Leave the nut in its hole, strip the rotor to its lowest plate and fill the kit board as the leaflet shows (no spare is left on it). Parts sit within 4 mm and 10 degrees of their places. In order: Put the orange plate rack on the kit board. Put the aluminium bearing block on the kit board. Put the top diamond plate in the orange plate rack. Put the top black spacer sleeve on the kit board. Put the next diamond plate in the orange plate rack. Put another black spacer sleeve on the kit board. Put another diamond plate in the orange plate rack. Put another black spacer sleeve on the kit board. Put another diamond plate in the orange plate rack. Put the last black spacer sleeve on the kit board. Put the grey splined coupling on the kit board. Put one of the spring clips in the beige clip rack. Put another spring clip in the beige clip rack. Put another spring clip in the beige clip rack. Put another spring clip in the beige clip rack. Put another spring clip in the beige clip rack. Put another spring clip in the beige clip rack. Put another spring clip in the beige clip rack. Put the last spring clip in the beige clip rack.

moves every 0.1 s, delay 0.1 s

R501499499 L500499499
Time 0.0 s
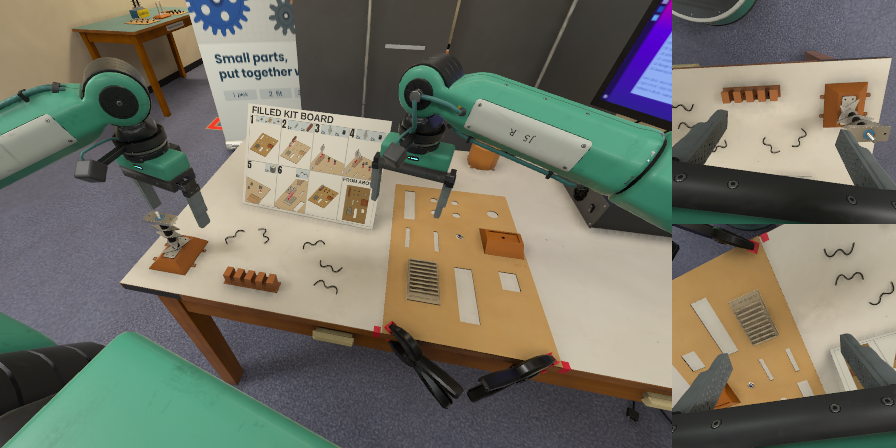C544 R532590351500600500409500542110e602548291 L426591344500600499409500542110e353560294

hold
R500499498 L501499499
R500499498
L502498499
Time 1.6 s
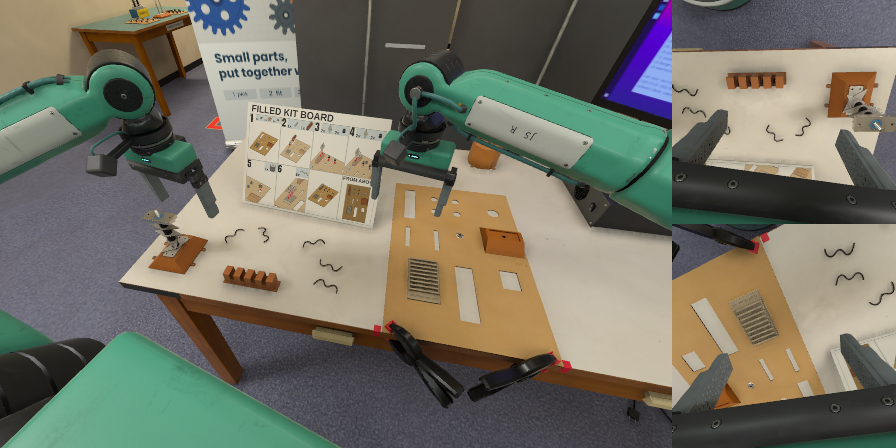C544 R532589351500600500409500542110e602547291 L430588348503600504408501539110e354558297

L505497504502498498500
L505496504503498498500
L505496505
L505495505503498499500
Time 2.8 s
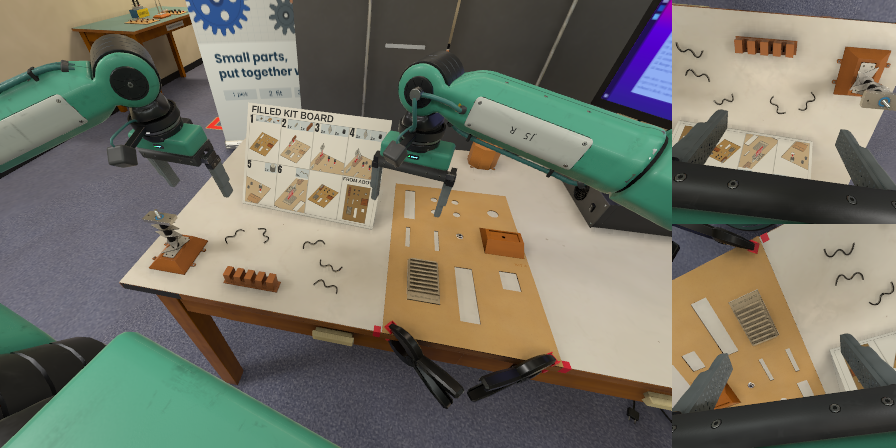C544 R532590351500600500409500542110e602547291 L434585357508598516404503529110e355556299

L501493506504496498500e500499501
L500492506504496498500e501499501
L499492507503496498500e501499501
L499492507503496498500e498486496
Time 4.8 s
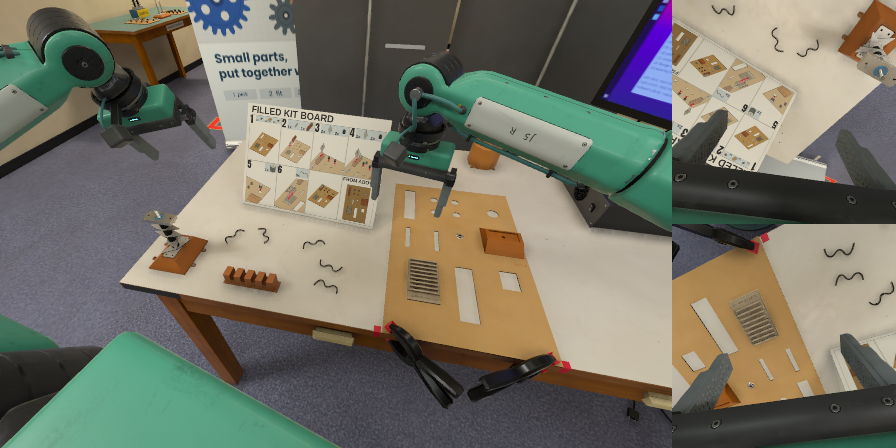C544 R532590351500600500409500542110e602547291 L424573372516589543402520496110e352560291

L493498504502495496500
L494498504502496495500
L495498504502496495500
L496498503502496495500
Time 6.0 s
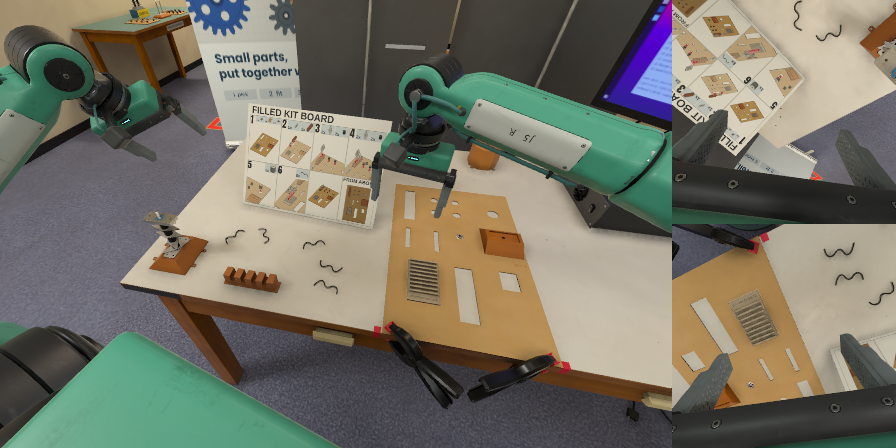C544 R532590351500600500409500542110e602547291 L419574378526582552410539483110e354580291

L500499501501498496500
L500499502501498496500
L501500503501498497500
L501500502501499497500
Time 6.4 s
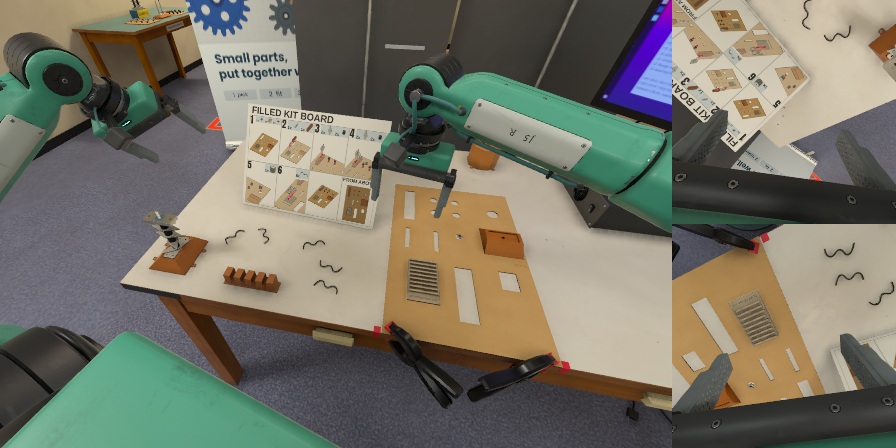C544 R532590351500600500409500542110e602547291 L419574380529580553413544481110e355582291

L501500501501499497500
L501500501501499497500
L502499501501499498500
L502499501501499498500
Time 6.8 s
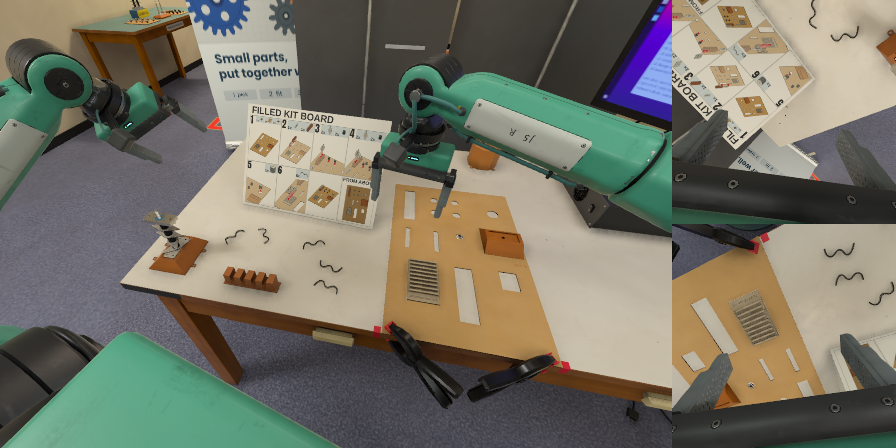C544 R532590351500600500409500542110e602547291 L420575381531578555415548480110e355584290

L502499500
L502499500500500499500
L502499500500500499500
hold
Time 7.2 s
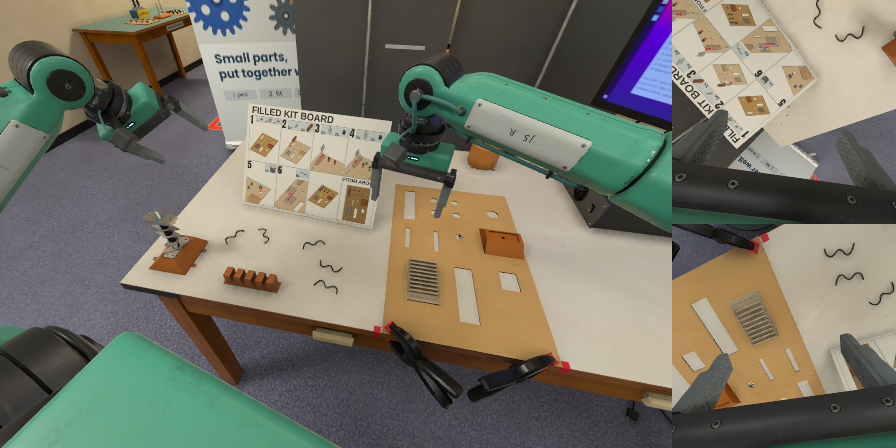C544 R532590351500600500409500542110e602547291 L420575382532577555416550479110e355584290

L501499499501499499500
hold
hold
hold
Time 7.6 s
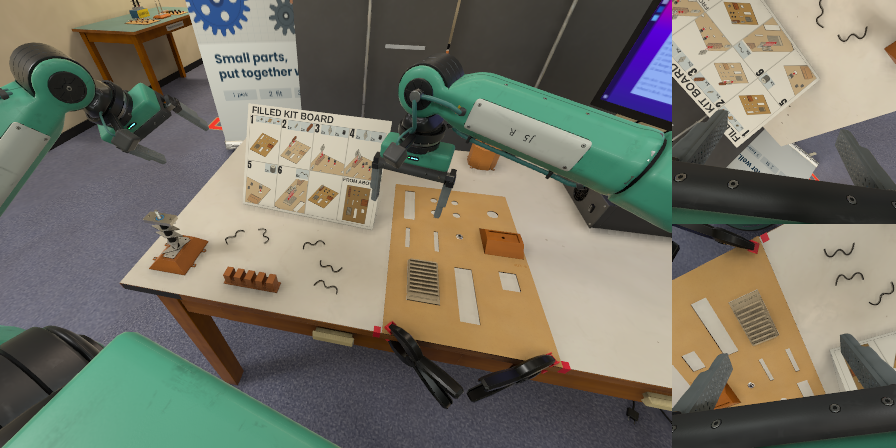C544 R532590351500600500409500542110e602547291 L421575382532576556416551479110e355584290

hold
L501498498
L501497497
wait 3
R501492499
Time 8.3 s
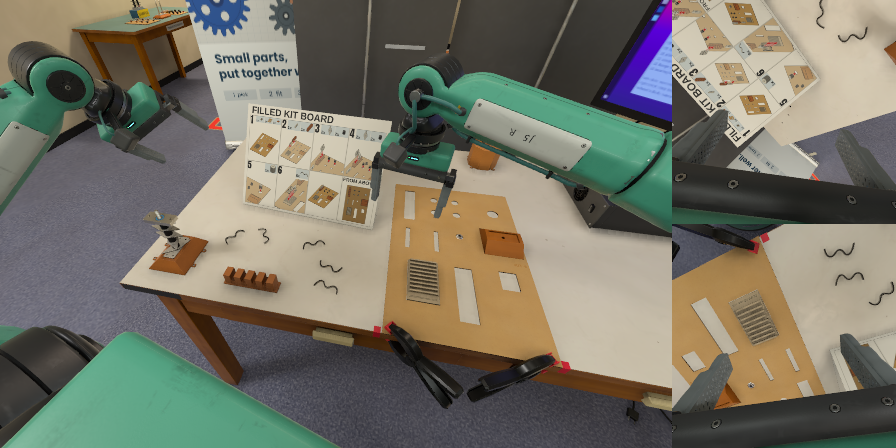C544 R532590351500600500409500542110e602547291 L421575381532576556416551479110e355584290

R501484498
R500481498
R500483498
R500489499
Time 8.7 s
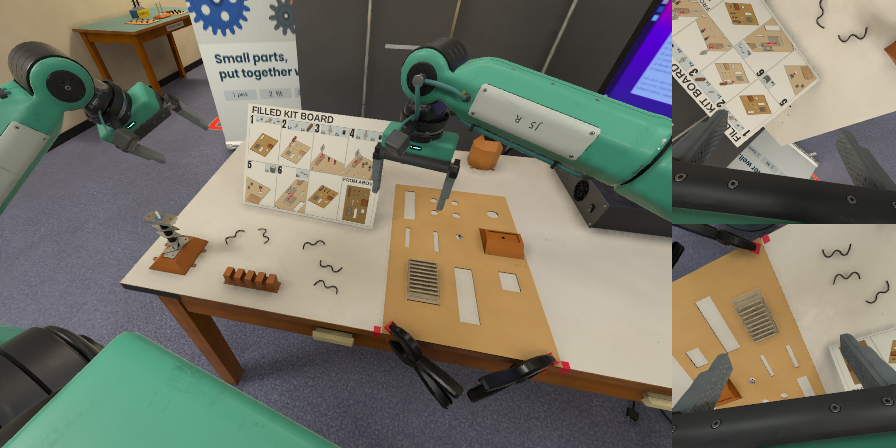C544 R532584351500600500409500542110e601544291 L421575381532576556416551479110e355584290

R501495499
hold
R501499499500500500460
R500499498500500500460
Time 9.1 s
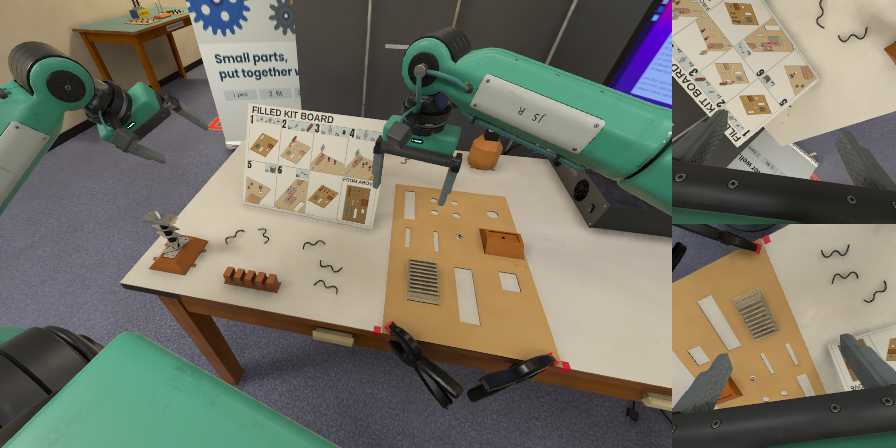C544 R533583352500600500409500542107e601544291 L421575381532576556416551479110e355584290

R500499498500500500460
R500499498501500500470
R501499499
R501499499500500500500
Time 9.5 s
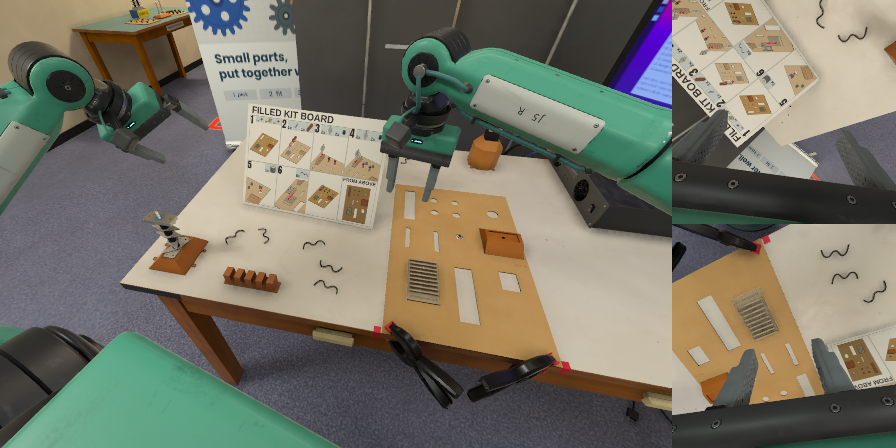C544 R532583351500600501409500542055e601543291 L421575381532576556416551479110e355584290

hold
hold
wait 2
R501498497
hold
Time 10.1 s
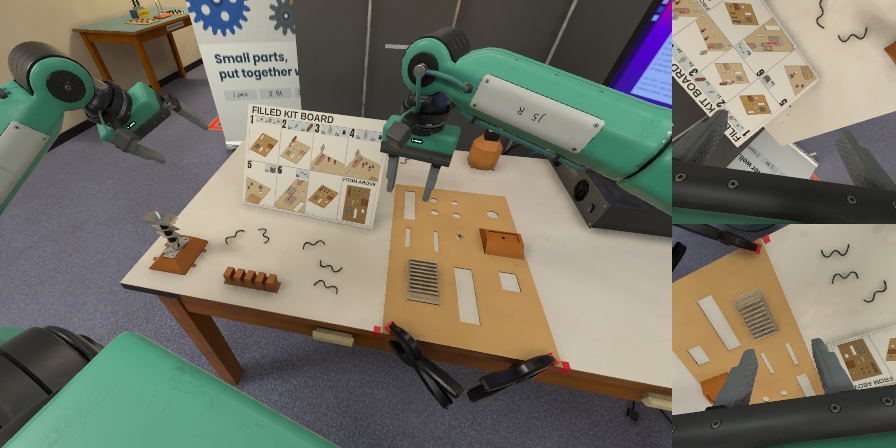C544 R532583351500600500409500542055e601543291 L421575381532576556416551479110e355584290

hold
hold
B501502501
B504509505
B508520510
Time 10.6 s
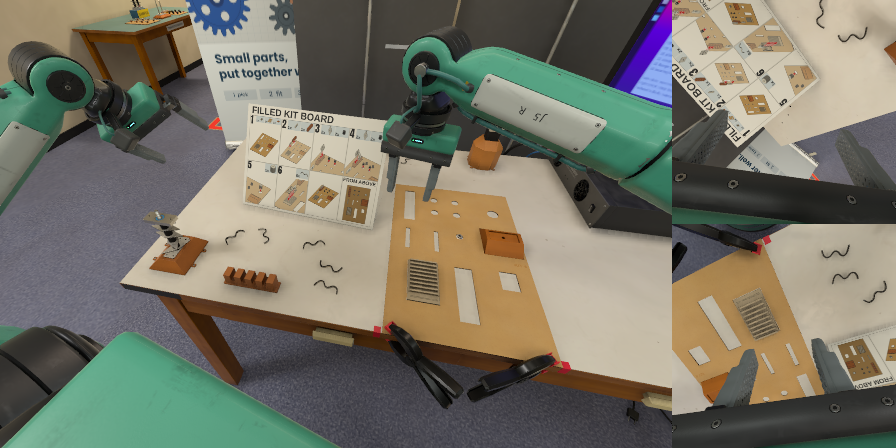C544 R532582351500600500409500542055e600543292 L421574382532576556416551479110e354584291

B512531514
B516540519
R498500500 B519548523
B521555527
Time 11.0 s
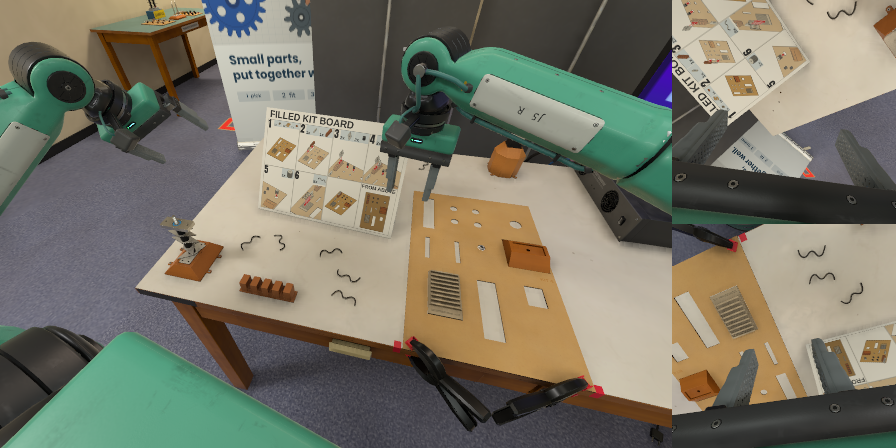C544 R532582352500600500409500542055e598543294 L420575382532576556416551479110e352584291

B522560529
B523563531
B524565531
B524565531
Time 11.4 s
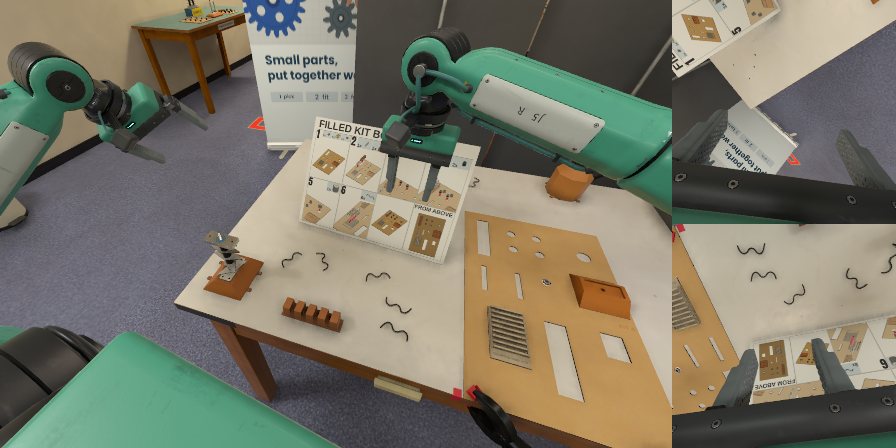C544 R532582351500600500409500542055e598543295 L420575382532576556416551479110e351584291

B523561529
B522556528
B520551525
B516542521
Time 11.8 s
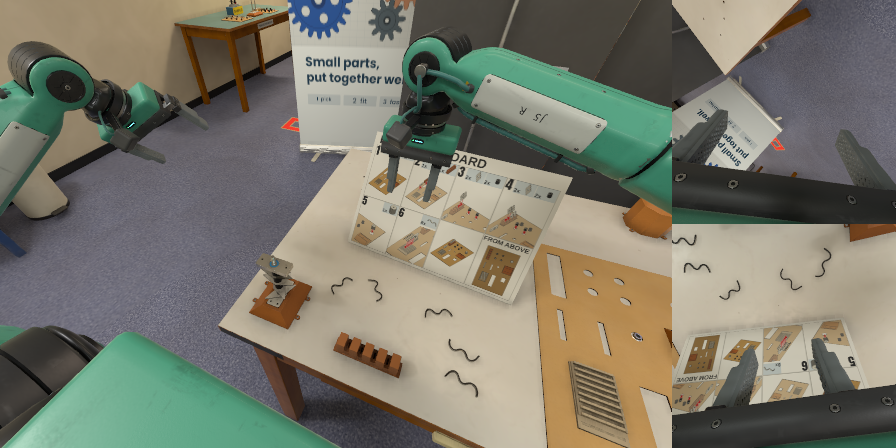C544 R533582351501600500409500542055e600543293 L421575381532576556416551479110e353584291

B513534516
B509523512
B505513506
hold
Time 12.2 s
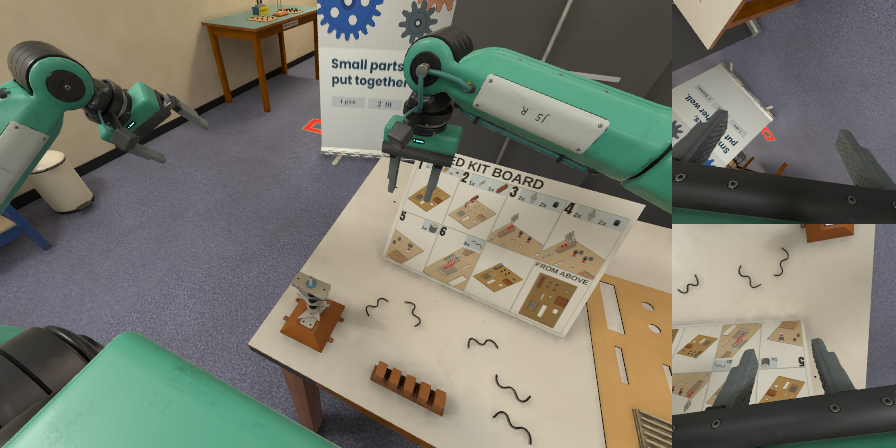C544 R533582351501600500409501542055e603543290 L421575381533576556416551479110e356584290

hold
hold
hold
hold
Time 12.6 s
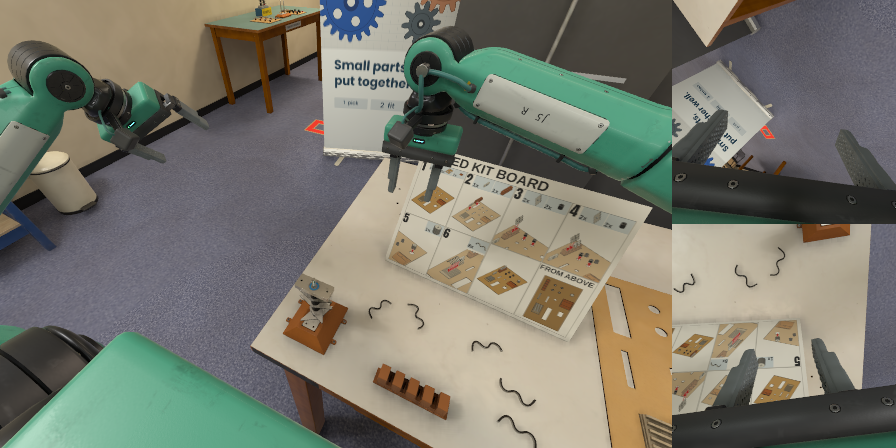C544 R533582351500600500409500542055e601543291 L421574381532576556416551479110e355584290

R500499493500504500500 L500499499
R502499484500510500500
R503498472500519500500
R502499461500527500500
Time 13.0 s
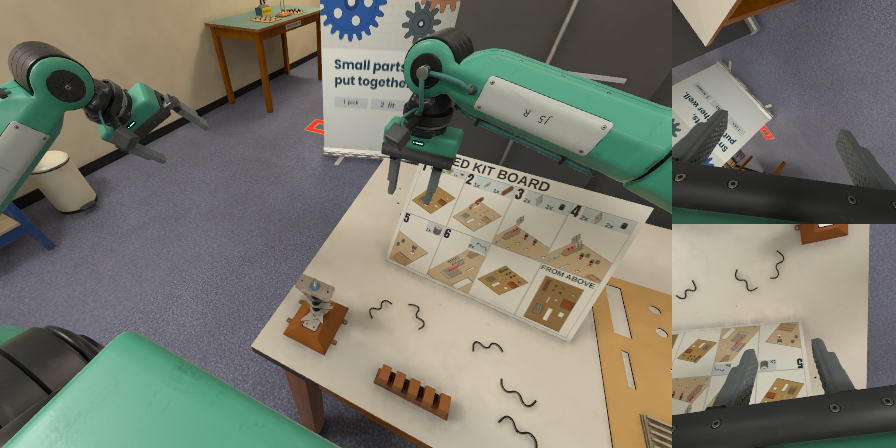C544 R533582347501600500414500551055e605543289 L421575381532576556416551479110e355584290

R502501449500537500500
R502505439500543500500
R502512434500547500500
R503521434500547500500
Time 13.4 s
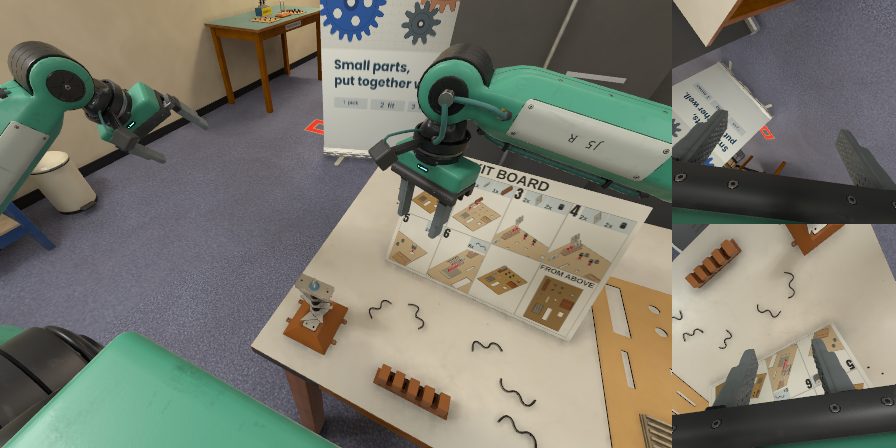C544 R533584325501600501453500588055e616543282 L421575381532576556416551479110e355584290

R503532435499547501500
R502541437499546501500
R502546445499540500500
R502548456499531500500
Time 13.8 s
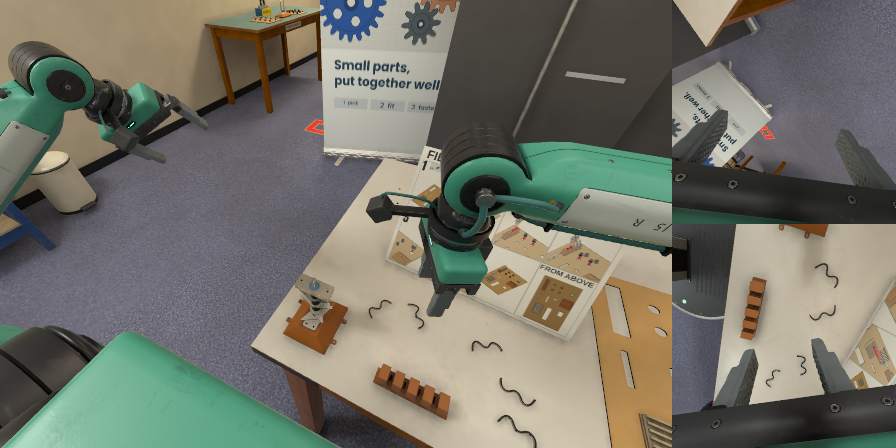C544 R534599300500600501518499598055e624548276 L421575382532576556416551479110e355584290

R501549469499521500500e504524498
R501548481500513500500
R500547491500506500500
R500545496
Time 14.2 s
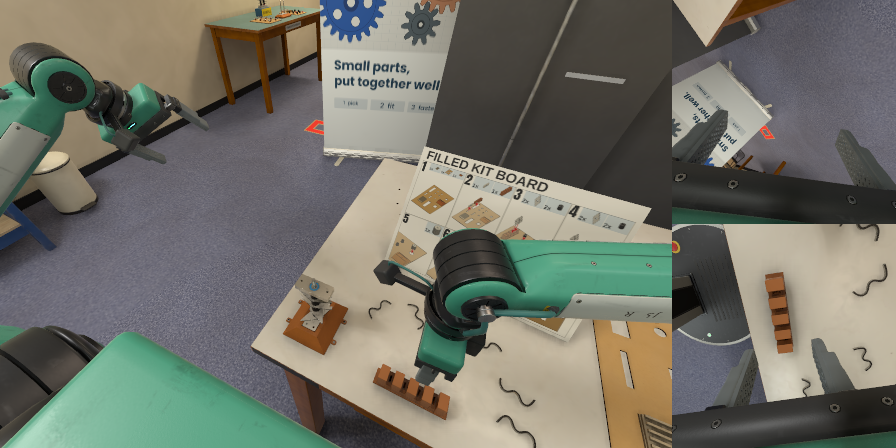C544 R534620289501600500545499590055e625560276 L421575382532576556416551479110e355584290

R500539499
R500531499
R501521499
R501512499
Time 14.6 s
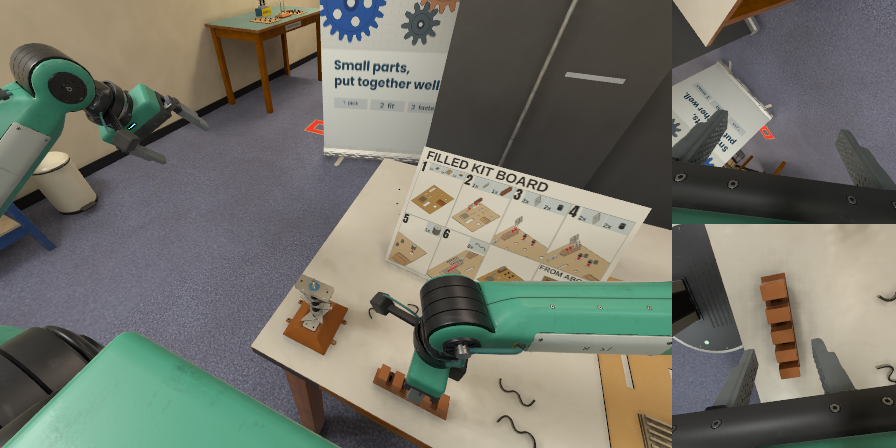C544 R534636288501600500545500589055e625569275 L421575382532576556416551479110e355584290

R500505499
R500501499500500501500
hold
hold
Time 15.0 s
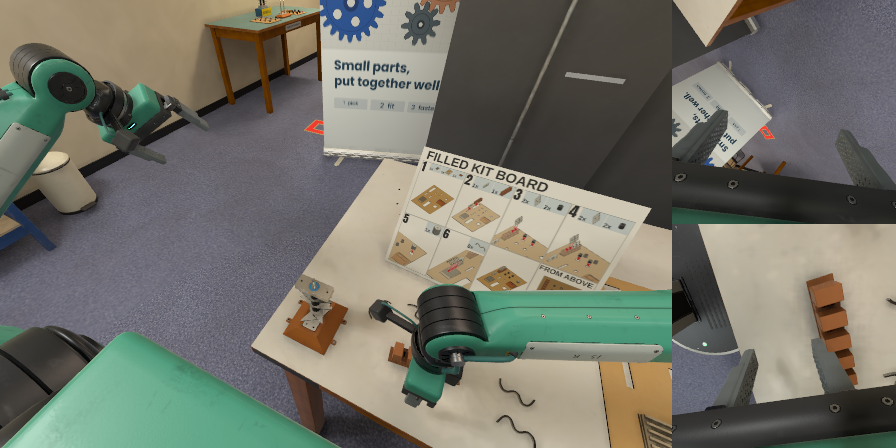C544 R534638289500600500545500589055e625570275 L421575382532576556416551479110e355584290

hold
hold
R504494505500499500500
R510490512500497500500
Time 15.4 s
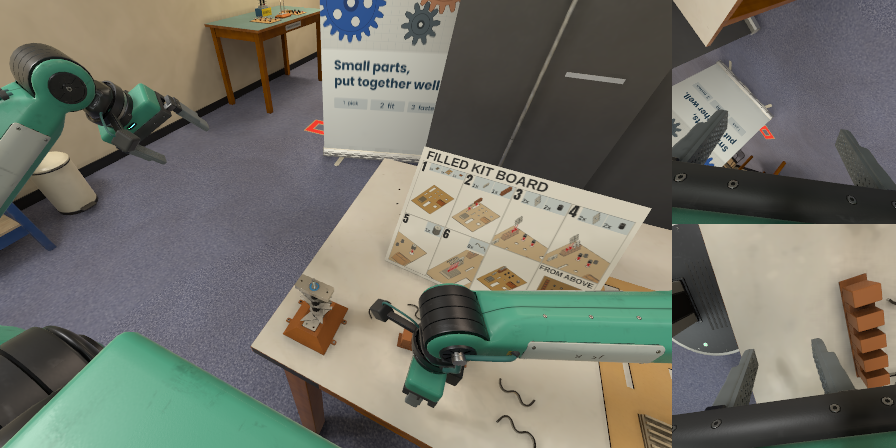C544 R534638289500600500545500590055e625570275 L421575382532576556416551479110e355584290

R519490525500495500500
R525494534500493500500
R527497537501492500500e510490491
R524501531501493500500e506493494
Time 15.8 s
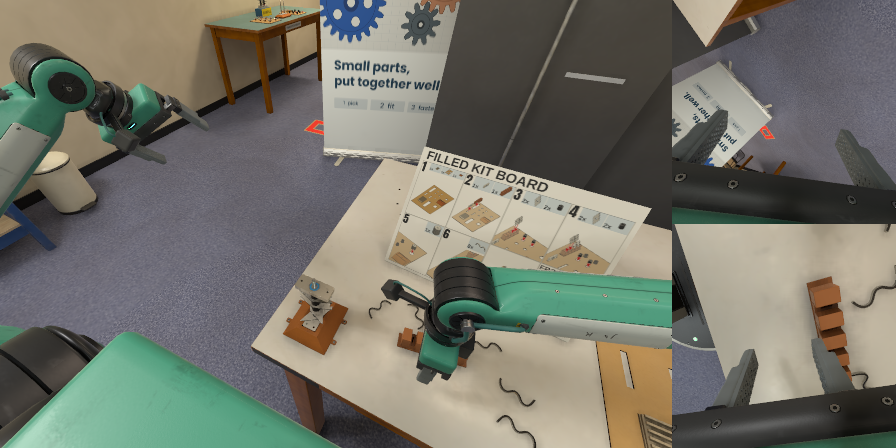C544 R543635300500600499537501593055e630565271 L421575382532576556416551479110e355584290

R516505520500495500500
R508507510
R503507503
R501505500
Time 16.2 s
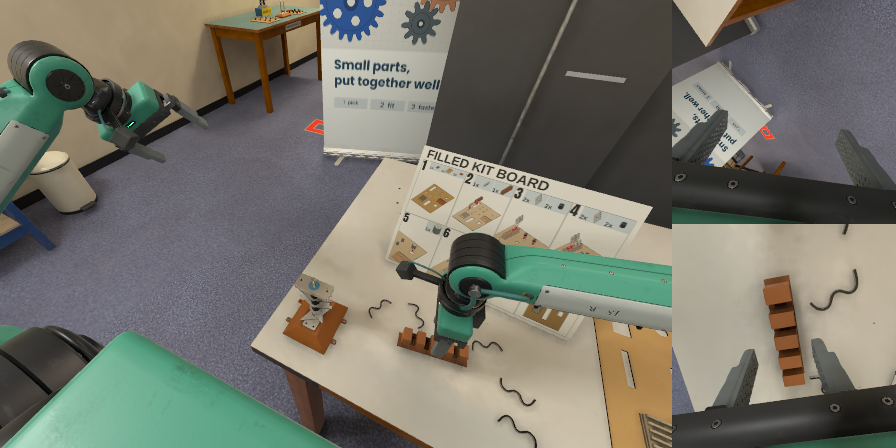C544 R548636308500600499531501595055e631565269 L421574382532576556416551479110e355584290

hold
hold
hold
R500501498
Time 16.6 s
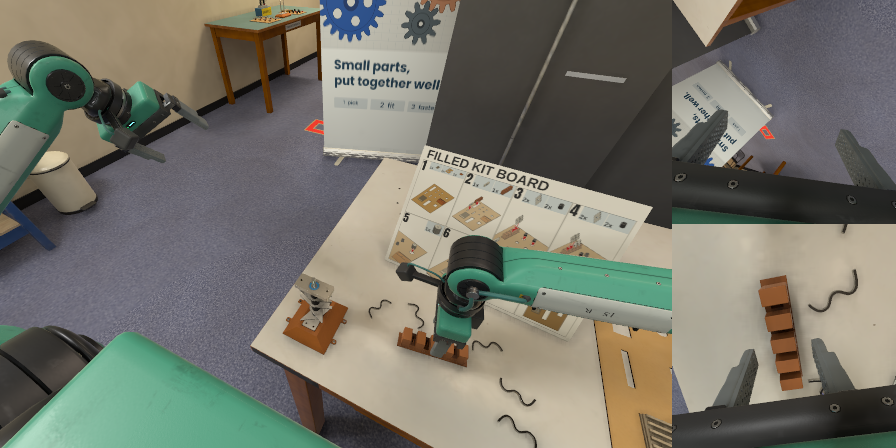C544 R548637308500600499532500595055e631565270 L421574382532576556416551479110e355584290

R500502499
R500503499
R501504499
R501504498
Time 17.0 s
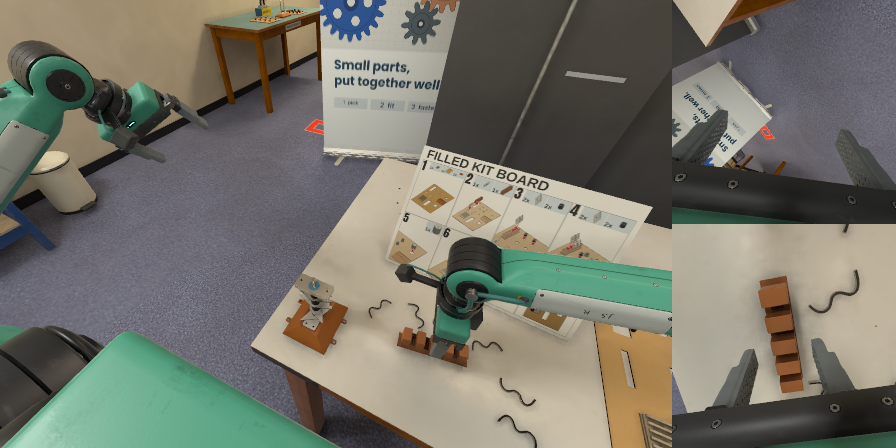C544 R548639308500600499531501595055e631566270 L421574382532576556416551479110e355584290

R500504499
R500504499
R500504499
R500504499
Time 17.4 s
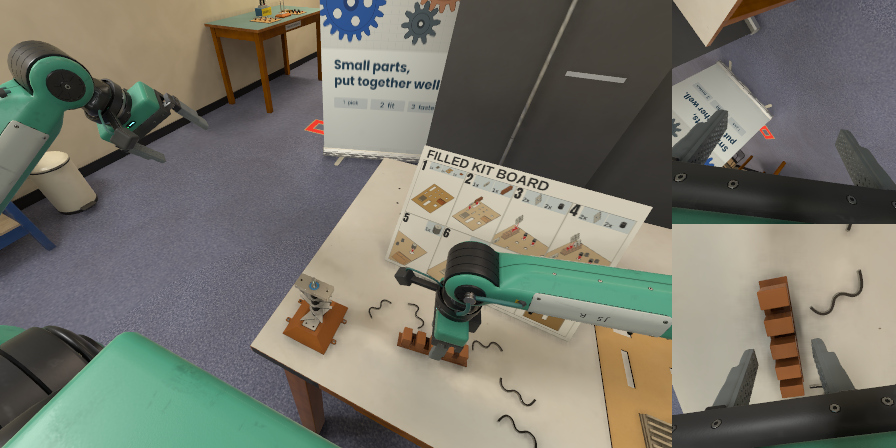C544 R548641308500600499532500595055e631567270 L421574382532576556416551479110e355584290

R500504499
R501504499
R501505499
R501505499
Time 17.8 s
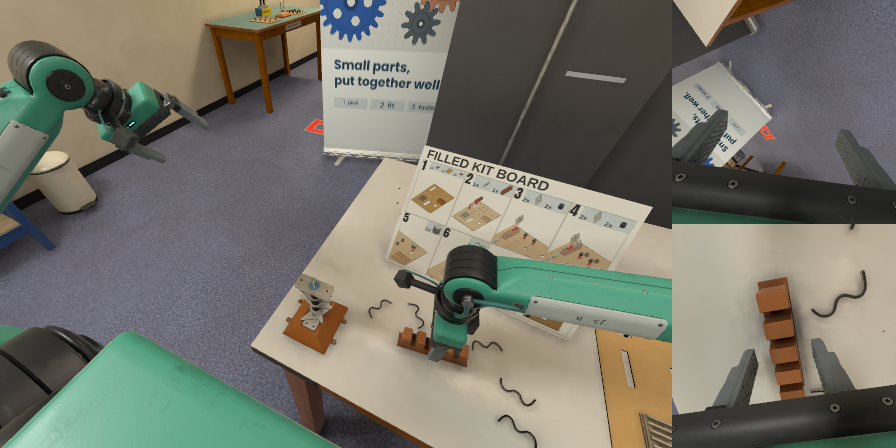C544 R548643308500600499532501595055e630569270 L421574382532576556416551479110e355584290

R500505499
R500505499
R500505498
R501503498
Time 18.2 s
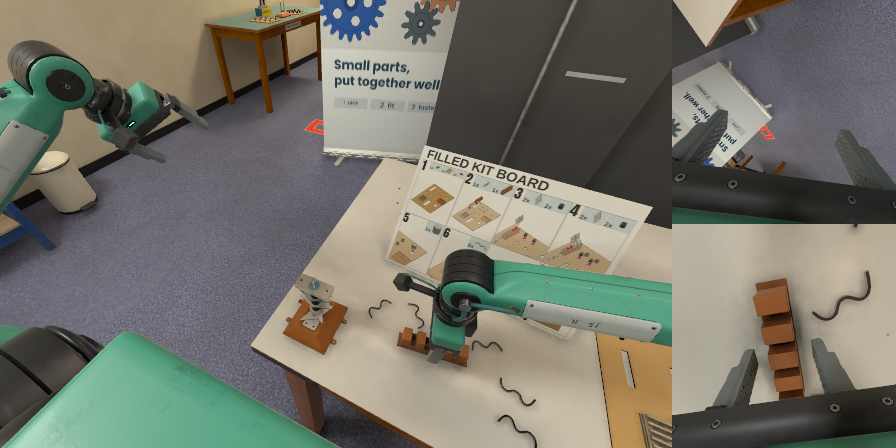C544 R548645308500600499532500595055e630570270 L421574382532576556416551479110e355584290

hold
hold
R500500499500500500460
R500500499500500500460
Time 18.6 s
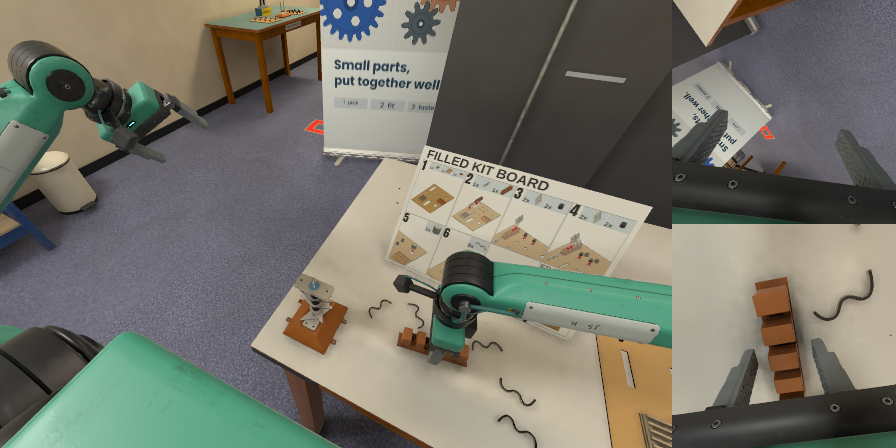C544 R549646308500600499532500595045e630570270 L421574382532576556416551479110e355584290

R500499499501500500460
R500499499501500500473
hold
hold
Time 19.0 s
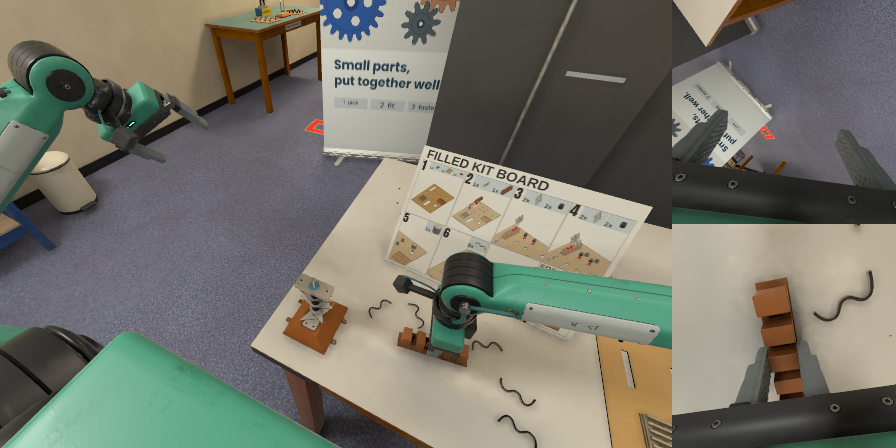C544 R548646308500600500532500595027e630570270 L421574382532576556416551479110e355584290

hold
hold
R500499500
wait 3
R501494499
R501487498
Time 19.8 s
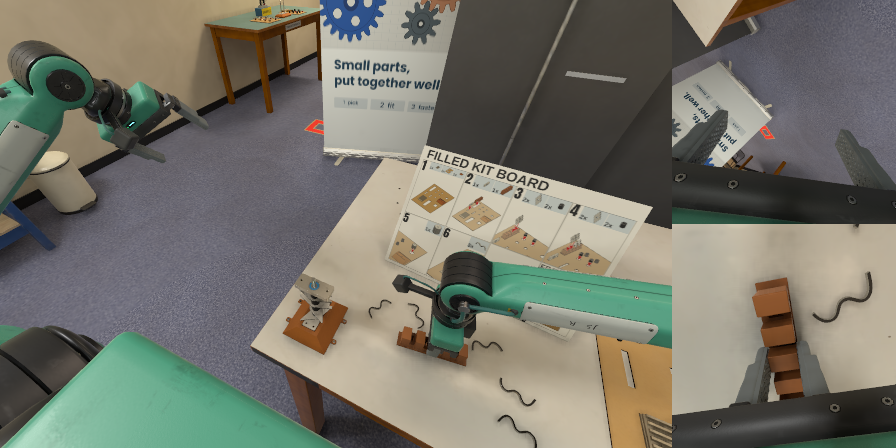C544 R548645309500600500532500595027e630570270 L421574382532576556416551479110e355584290

R501475498
R504467496500501500500
R512466491500504500500
R523472484499508500500
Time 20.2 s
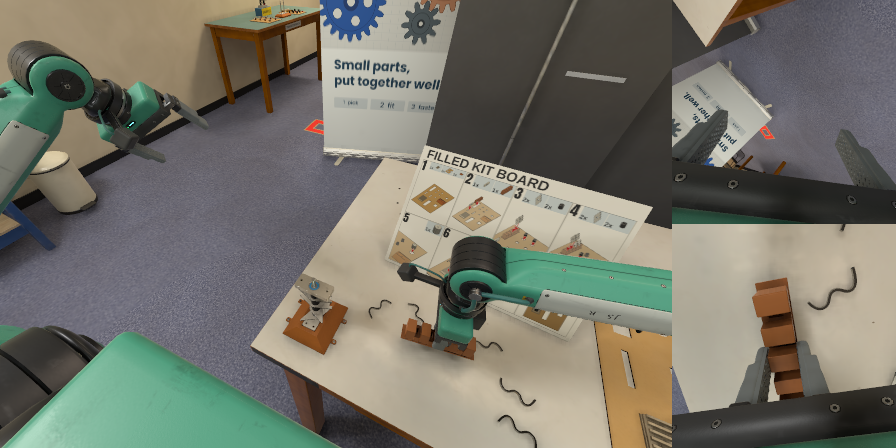C544 R551633307500600500534500594027e633564267 L421574382532576556416551479110e355584290

R538482477500514500500e528487464
R550491472500518500500e533490451
R557496470500521500500
R561499472499523500500
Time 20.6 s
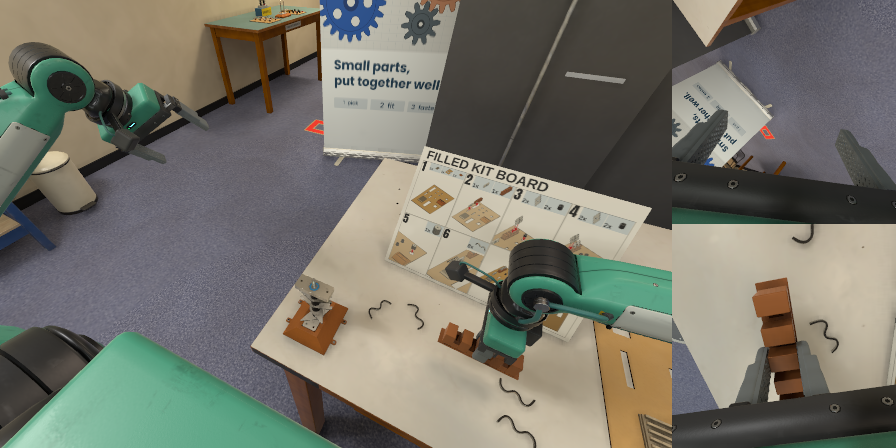C544 R569629297500600500556500583027e647560247 L421575382532576556416551479110e355585290

R561500477499524499500
R561499483500524499500
R559499489500523499500
R559500494500524500500e509495454
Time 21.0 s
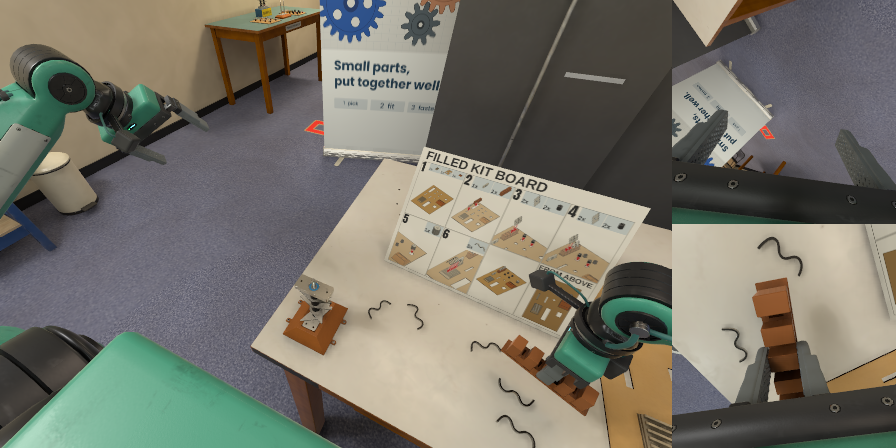C544 R595629289500600500581500559027e656560221 L420575382532576556416551479110e355585290

R558500501500524500500
R556499507500524499500
R554498513500524499500
R553499518500523499500
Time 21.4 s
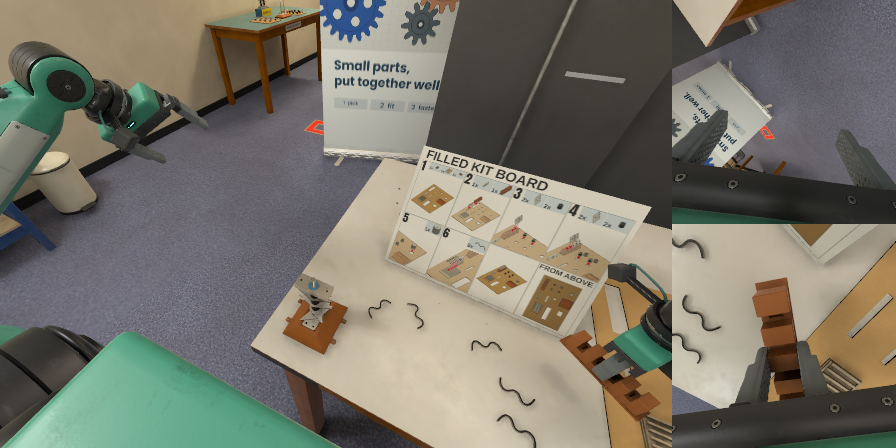C544 R619629292500600500596500527027e657559209 L420575382532576556416551479110e355584291

R552499524500523500500
R551499530500524500500
R549499537501524499500e498498525
R547499542501523499500
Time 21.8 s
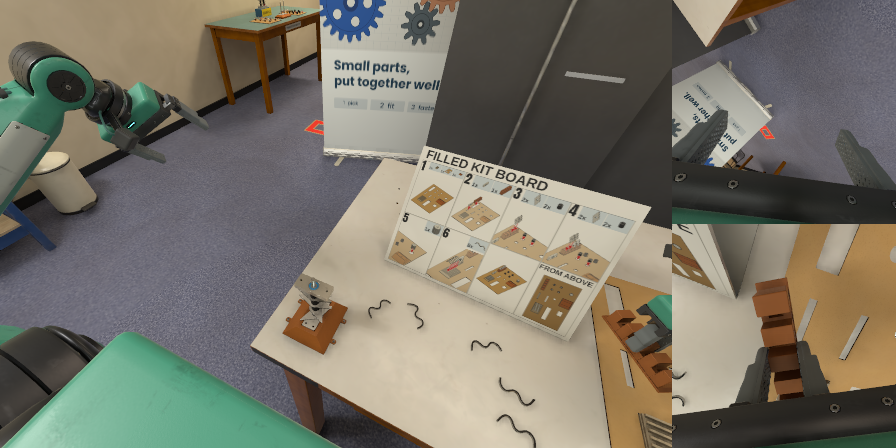C544 R641629304499600499600501492027e657559214 L420574382532576556416551479110e354584291

R545499546501523499500
R541500547500522499500
R532503544500518499500
R521507537501513499500
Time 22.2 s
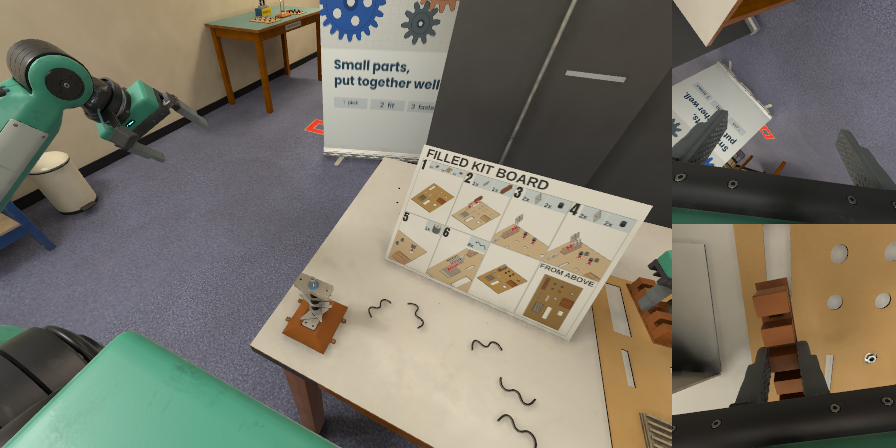C544 R658629323499600499593500462027e653560231 L420574382532576556416551479110e354584291

R509517526501508499500
R500524516
R495523509501501499500
R495516505
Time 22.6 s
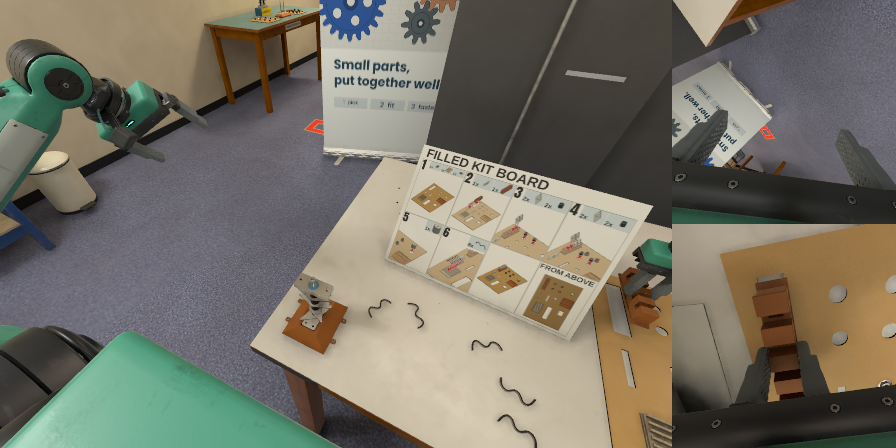C544 R660637331500600500589500455027e650564240 L420574382532576556416551479110e354584290

R497507501
hold
R499500499
hold
hold
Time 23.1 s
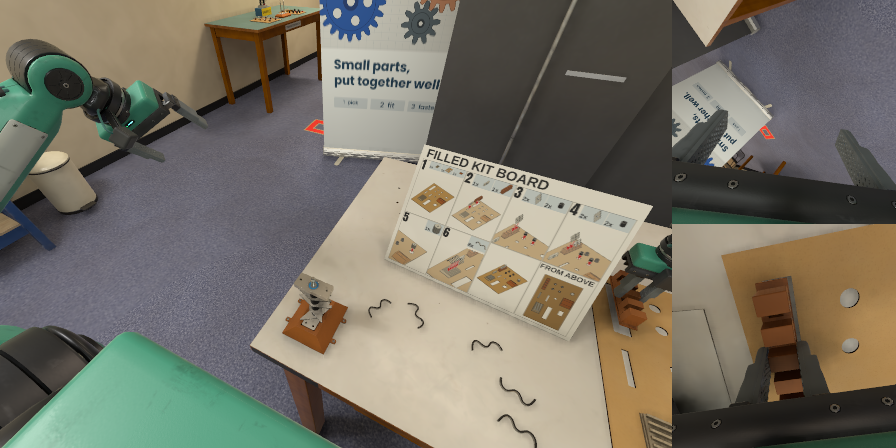C544 R659639332500600500589500455027e649565241 L420574382532576556416551479110e354584291

hold
R500500499
R501502498
R501505497
R501506497499500500500
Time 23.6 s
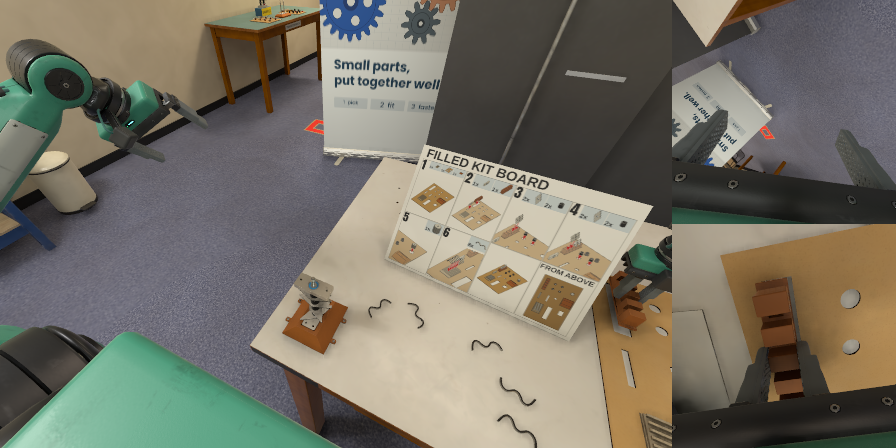C544 R659641331500600500589500455027e649565241 L420574382532576556416551479110e355584291

R501505497
R501503498
R501503499
R500503499
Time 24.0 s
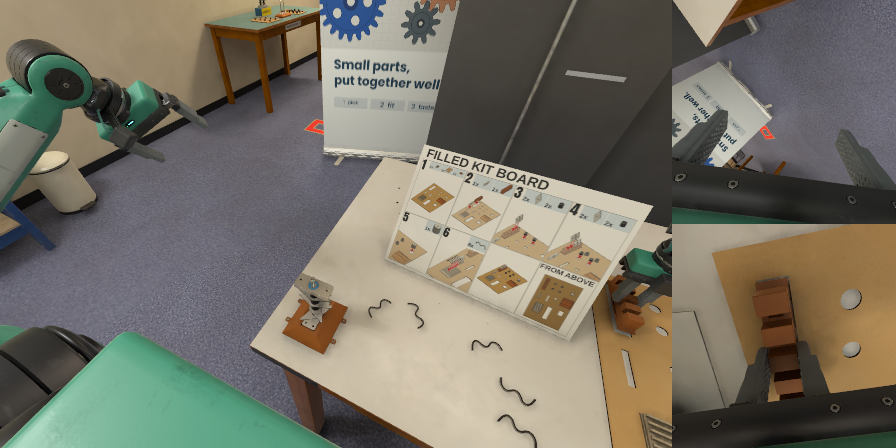C544 R660643331500600499589499455027e649566241 L420574382532576556416551479110e354584291

R500504499
R500505499
R500504499
R500502499
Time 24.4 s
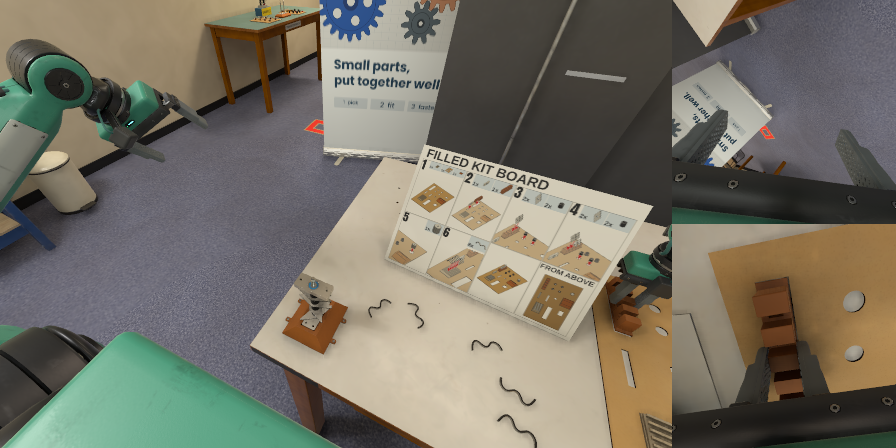C544 R660645331500600499589499455027e649567241 L420574382532576556416551479110e354584291

hold
hold
R500500498500500500513
hold
hold
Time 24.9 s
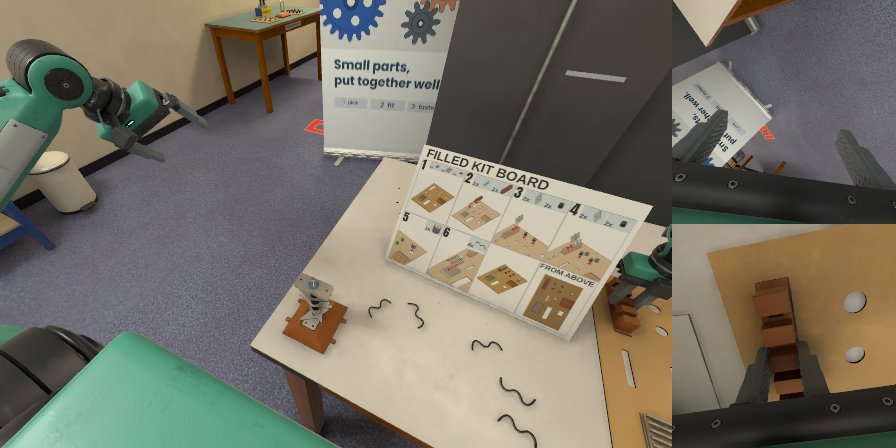C544 R660645331500600499589499455036e649568241 L420574382532576556416551479110e355584291

hold
R500497499
R501493498
R503485497e501491499
